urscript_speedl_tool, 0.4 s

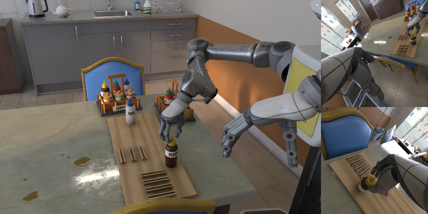R 56 614 908, 0 100 0, -81 0 -59, 33, tips 15 26 135, 26 75 136, 7 76 135, -11 43 71. L 204 336 447, 0 100 0, 94 0 -34, 104, tips 9 10 133, 25 -112 135, 7 -113 135, -11 -113 131. Base. Camera 763, 1 47 88, 100 -1 0

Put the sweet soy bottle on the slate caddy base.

speedl(in_tool([0.001, 0.000, 0.039, 0.01, 0.00, 0.00]), a=5) # right
rq_move(174) # right
set_thumb([0.000, 0.000, 0.000]) # right
set_index([0.000, 0.000, 0.000]) # right
set_middle([0.000, 0.000, 0.000]) # right
set_ring([0.000, 0.000, 0.000]) # right
speedl(in_tool([0.000, 0.000, 0.000, 0.00, 0.00, 0.00]), a=5) # left
rq_move(0) # left
set_thumb([0.000, 0.000, 0.000]) # left
set_index([0.000, 0.000, 0.000]) # left
set_middle([0.000, 0.000, 0.000]) # left
set_ring([0.000, 0.000, 0.000]) # left
set_base([0.000, 0.000, 0.000])
